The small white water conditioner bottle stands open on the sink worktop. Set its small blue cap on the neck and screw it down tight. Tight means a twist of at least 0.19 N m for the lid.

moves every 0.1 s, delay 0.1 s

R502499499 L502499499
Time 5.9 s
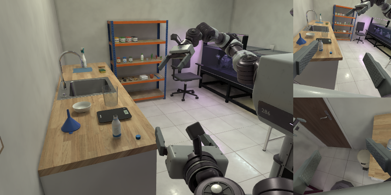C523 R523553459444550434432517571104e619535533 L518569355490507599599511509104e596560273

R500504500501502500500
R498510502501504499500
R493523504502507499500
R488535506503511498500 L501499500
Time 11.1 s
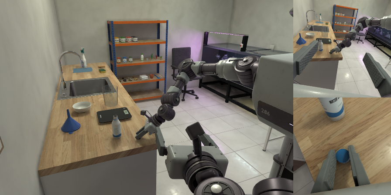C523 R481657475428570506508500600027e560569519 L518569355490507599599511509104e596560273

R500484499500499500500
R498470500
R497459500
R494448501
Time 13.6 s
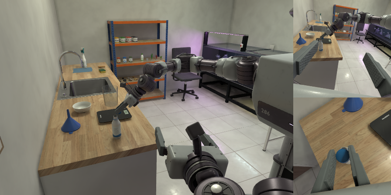C523 R454618478428570504505500600027e553559516 L518569355490507599599511509104e596560273

R491505500e492502493
R497508500e495500496
R501509500e497502497
R502509500
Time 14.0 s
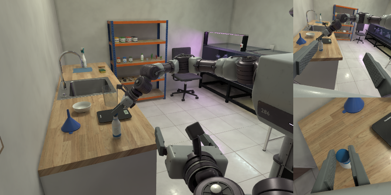C523 R450620478428569504505500600027e551560514 L518569355490507599599511509104e596560273

R502507500
R501505500
R502502499
R502501499
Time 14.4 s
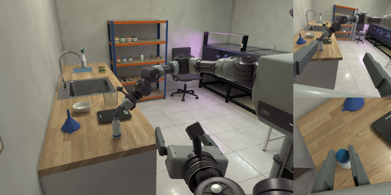C523 R450623478428569504505500600027e551561514 L518569355490507599599511509104e596560273

hold
hold
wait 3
R502498499
hold
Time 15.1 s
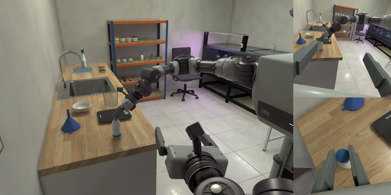C523 R451624478428569504505500600027e551561514 L518569355490507599599511509104e596560273

hold
hold
R502500500 L501501502497499499495
R502502500 L501504504493498497491
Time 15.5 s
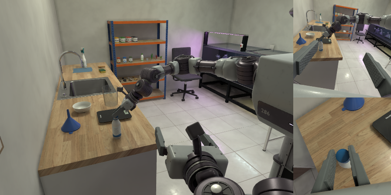C523 R451624478428569504505500600027e551561514 L518569355490507599599511509104e596560273

R502503500 L500507507487496496500
R502501499500500500540 L500511510483495494494
R501499499500500500540 L499513513480495493500
R501499499500500501540 L499515515480495493494
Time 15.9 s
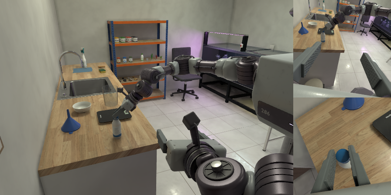C523 R451625478428569504505500600029e551561514 L517572358486525596599507513090e595554273

R501500500500500503540 L498514515480494493500
R502501500500500506533 L499515514480494493495
R503503499500500510500 L500514513480494493500
R503506499501500514500 L501513513480495493495
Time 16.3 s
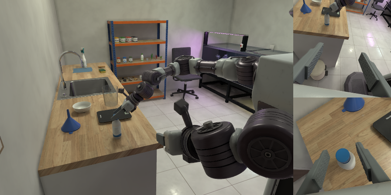C523 R451625478425566504505500600063e552562515 L516578364483550585598502519080e591542277

R503510498501499516500 L500513513480495493500
R502513499501500517500 L500513513480495493495
R500516500500500517500 L500513513480494493500
R499518499500500517500 L500512513480494493495
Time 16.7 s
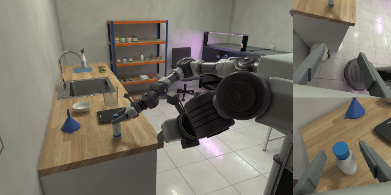C523 R451630478413549505505500600074e556566517 L516583370483572567597498526071e584532286

R497518500501500517500 L500512512480494493500
R497517500501500516500 L501512511480494493494
R497516500501500514500 L501512511480494493500
R498514500500500510500 L501511511480495493494
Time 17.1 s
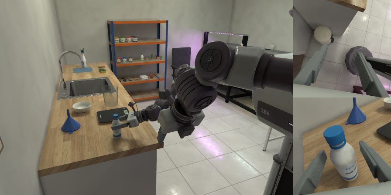C523 R450638478405531505505500600074e555576514 L515588374487588545594497534061e575521300

R499510499500500506500 L502510512480495493500
R499506499500500503462 L503509511480494493495
R500502499 L503508509481494493500
L502507507482495493495
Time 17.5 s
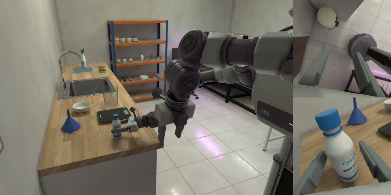C523 R449642478403524505505500600070e554583510 L515593379493598519591498542052e568513322

L503505504485496494500e494494558
L503503502489497496500e498495545
hold
L502500498498500500500
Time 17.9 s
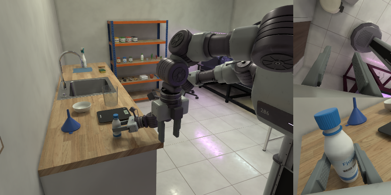C523 R449642478403524505505500600047e553584509 L515594381500600501588499547047e565510343

L502499498
hold
R502498500500500500500 L502499500
R502498500
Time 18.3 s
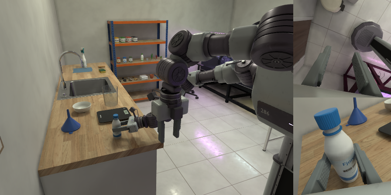C523 R449642478403524505505500600046e553584509 L515595381500600500588500547047e565510345

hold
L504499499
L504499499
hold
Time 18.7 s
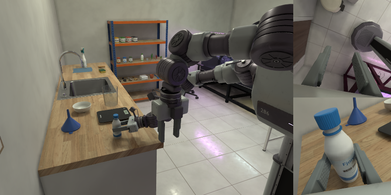C523 R449642478403524505505500600046e553583509 L516594381500600500589500546047e565510345

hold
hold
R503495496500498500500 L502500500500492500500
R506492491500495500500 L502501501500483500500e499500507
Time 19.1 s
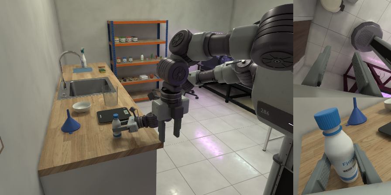C523 R449642478403524505505500600046e553583509 L516594381500600500588500547047e566510344

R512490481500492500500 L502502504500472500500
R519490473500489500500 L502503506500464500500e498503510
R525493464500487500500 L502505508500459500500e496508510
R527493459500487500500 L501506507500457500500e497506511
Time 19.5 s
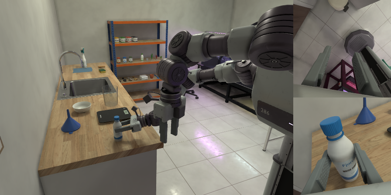C523 R453639471403525494494500600047e555581512 L516596383500600500564500577047e565510346

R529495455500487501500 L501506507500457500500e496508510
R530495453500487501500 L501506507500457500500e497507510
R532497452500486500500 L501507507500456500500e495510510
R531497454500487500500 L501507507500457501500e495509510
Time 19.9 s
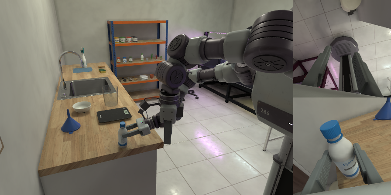C523 R464637454406524478477500597048e556581513 L515598386500600500512500599047e564512348

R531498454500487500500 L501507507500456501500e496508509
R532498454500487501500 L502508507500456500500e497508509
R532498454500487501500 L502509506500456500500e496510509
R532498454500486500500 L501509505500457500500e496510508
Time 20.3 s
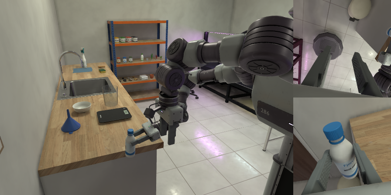C523 R476637436411524462460500592045e556583512 L515601389500600500455500589047e563515351

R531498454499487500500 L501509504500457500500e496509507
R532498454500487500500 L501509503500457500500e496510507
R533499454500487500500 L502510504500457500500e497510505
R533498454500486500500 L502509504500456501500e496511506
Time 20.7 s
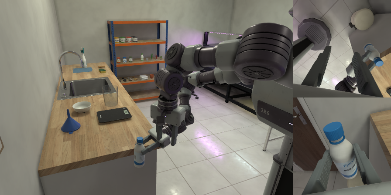C523 R488637419419525447445500584045e554586509 L515605391500600500414500551047e562518352

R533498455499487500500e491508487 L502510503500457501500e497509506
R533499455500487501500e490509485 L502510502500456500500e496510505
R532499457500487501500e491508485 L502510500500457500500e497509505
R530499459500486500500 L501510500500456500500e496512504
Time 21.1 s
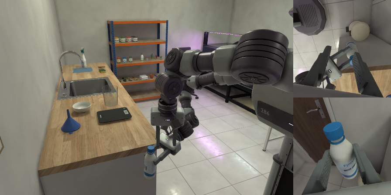C523 R500637402429524434432500573045e552590504 L515609392500600500400500496047e561521353

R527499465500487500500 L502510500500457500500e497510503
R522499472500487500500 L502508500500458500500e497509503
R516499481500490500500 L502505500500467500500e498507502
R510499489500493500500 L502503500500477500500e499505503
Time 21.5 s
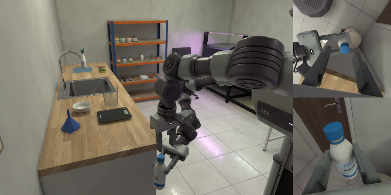C523 R509637389442524423420500560045e549591500 L514613392500600500417500444047e559524353

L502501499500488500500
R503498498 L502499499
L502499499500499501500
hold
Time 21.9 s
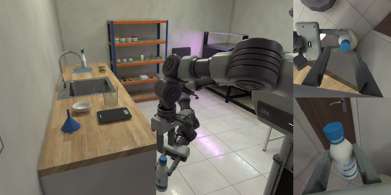C523 R510637387445524420418500557045e548590499 L514614393500600500427500432047e559525354

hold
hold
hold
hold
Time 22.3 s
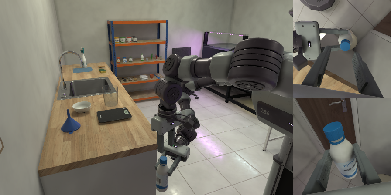C523 R510637387445524420418500557045e548591499 L514614392500600500427500431047e559525353

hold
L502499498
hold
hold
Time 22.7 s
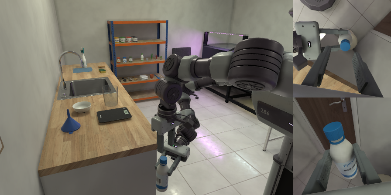C523 R510637387445524420418500557045e548591499 L514614392500600500427500432047e559525353

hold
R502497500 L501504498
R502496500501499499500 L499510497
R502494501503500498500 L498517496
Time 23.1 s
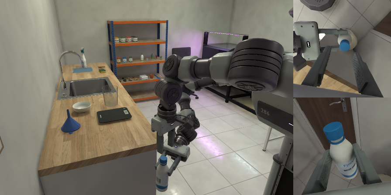C523 R511637387445525420418500557045e548590500 L514615392500600500427500432047e559525353

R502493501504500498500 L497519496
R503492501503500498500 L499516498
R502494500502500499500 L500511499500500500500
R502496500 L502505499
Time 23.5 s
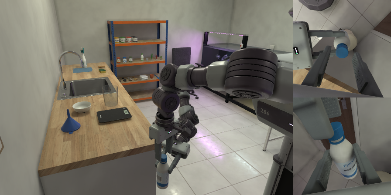C523 R511635388446530421418500557045e547587501 L513621391500600500427500432047e558530353

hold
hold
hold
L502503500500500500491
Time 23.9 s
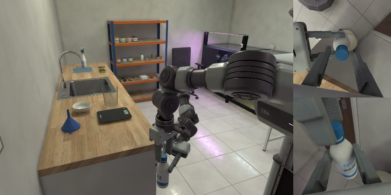C523 R511634388446530421418500557045e547586501 L513622391500600500427500432047e557531353

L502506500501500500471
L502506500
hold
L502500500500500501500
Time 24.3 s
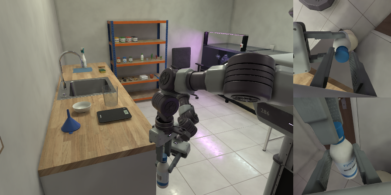C523 R511634388446530421418500557045e547586501 L513624391500600500427501432029e557532353

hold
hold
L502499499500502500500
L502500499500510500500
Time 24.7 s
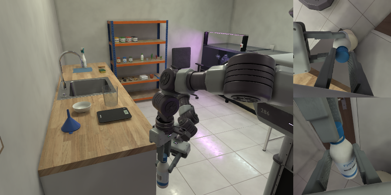C523 R511634388446530421418500557045e547587501 L513624391500600500427500432027e557532353

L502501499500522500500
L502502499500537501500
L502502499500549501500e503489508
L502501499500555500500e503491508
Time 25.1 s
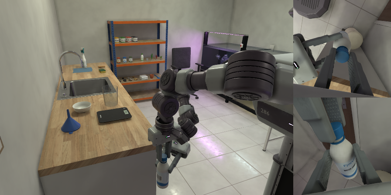C523 R511635388446530422418500557045e547587501 L513625391500600501408500460027e557531353

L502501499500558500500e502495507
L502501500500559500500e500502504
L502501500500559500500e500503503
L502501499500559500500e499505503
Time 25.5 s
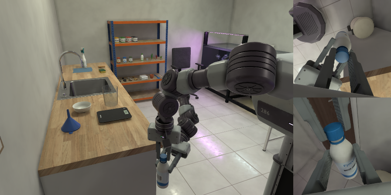C523 R511634388446530422418500557045e547586501 L513625391500600500406500535027e558527355

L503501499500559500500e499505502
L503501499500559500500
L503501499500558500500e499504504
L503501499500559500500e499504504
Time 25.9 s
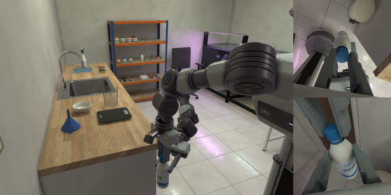C523 R511634388446530421418500557045e547586501 L513625391500600500457500590027e558527355

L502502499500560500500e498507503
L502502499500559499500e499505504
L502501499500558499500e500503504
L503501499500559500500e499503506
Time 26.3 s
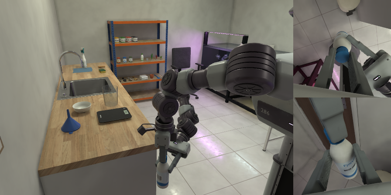C523 R511634388446530421418501557045e547586501 L512625391500600500533500595027e558528355

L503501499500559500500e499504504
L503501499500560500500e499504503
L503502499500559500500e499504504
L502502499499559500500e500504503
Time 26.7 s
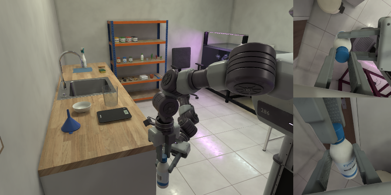C523 R511634388446530421418501557045e547586501 L513625391500600500590500545027e558528355

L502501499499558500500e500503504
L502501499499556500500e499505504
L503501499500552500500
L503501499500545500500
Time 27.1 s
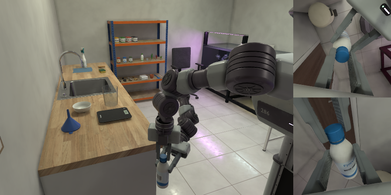C523 R511634388446530421418500557045e547587501 L513625391500600500596500471027e558528355

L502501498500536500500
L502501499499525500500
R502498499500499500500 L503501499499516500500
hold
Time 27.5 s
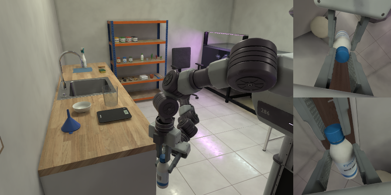C523 R511634388445530422418500558045e547587501 L512625391500600500575500434027e559526356

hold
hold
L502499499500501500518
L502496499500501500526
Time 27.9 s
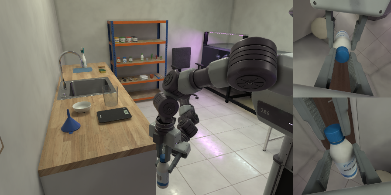C523 R511634388445530422418500557045e547587501 L513625391500600500573500431027e559525356

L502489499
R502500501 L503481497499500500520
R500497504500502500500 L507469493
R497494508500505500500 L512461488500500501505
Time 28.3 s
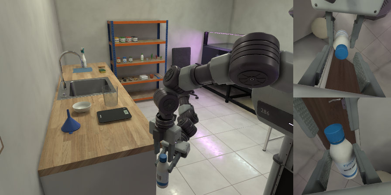C523 R511634388446530421418500557045e547586501 L513621391500600499572500431055e560523356

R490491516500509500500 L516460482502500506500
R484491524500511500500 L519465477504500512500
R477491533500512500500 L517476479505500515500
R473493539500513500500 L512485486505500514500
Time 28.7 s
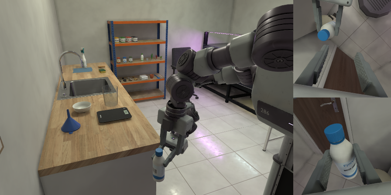C523 R506631396438530428425501566045e549585504 L518607384489599502572509431057e565510344

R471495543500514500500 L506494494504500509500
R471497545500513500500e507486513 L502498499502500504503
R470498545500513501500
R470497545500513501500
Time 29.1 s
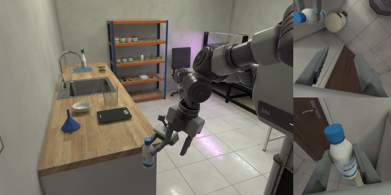C523 R494630412426531440437501578045e553580510 L520604382478597507570520432059e569506333

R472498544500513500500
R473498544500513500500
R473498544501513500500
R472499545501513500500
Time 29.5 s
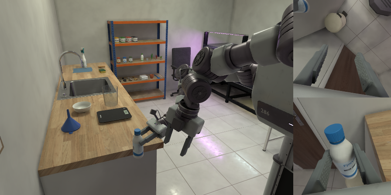C523 R483630429417530453451501587045e556576515 L520604382479597507570520432060e569506333

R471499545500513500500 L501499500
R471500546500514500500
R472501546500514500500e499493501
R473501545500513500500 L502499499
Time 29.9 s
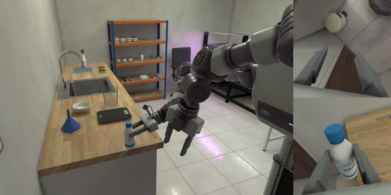C523 R471630447410531468467501594045e558573517 L520604382479598507570520432060e569506333

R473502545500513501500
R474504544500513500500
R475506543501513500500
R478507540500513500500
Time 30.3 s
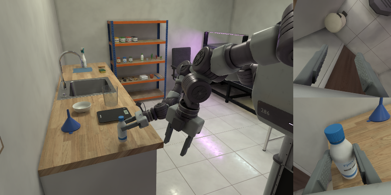C523 R460632464406531484484501599045e558572517 L520604382479598507570520432060e569506333

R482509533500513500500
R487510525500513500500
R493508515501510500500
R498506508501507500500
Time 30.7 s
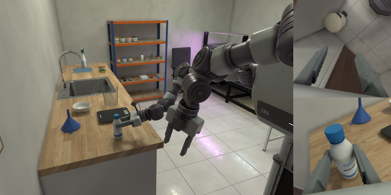C523 R453636477405531500501501600045e556574515 L520604382479598507570520432060e569506333

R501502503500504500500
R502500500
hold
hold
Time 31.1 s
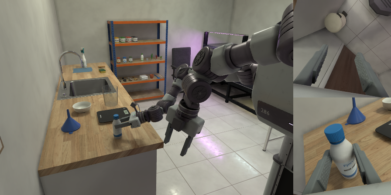C523 R452637478405531505505501600045e555575514 L520604382479597507570520432060e569506332

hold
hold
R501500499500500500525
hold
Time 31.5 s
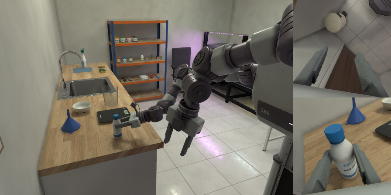C523 R452637478405531505505500600045e555576514 L520604382479598507570520432060e569506333

hold
hold
hold
hold
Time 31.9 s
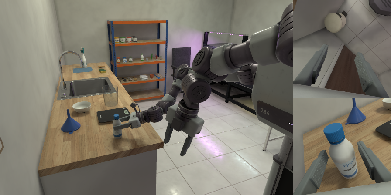C523 R452638478405531505505501600070e555576514 L520604382479598507570520432060e569506333

R503497499500500500513
R510495499
R519492498500500500513
R532486498
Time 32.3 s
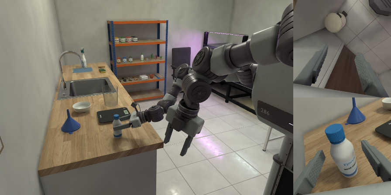C523 R454637478405531505505501600086e555575514 L520604382479598507570520432060e569506333

R542478498501500500504
R546471497
R543469497500500501504
R533473497
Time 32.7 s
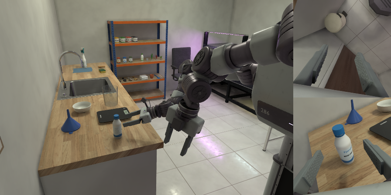C523 R469628477405531505505500600093e562571520 L520604382479598507570520432060e569506333

R521481498
R509490499
hold
hold
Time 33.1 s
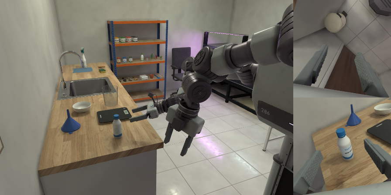C523 R476622477405531505505500600095e566567524 L520604382479598507570520432060e569506333

R502499499
hold
hold
hold
